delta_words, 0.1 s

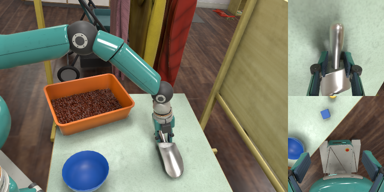R -159 403 133, 0 100 0, -60 0 -80, 96. L 163 662 568, 21 98 -1, 96 -21 18, 31. Camera 684, 8 62 78, 99 -13 0

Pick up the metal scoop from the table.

R right 0 L right 0
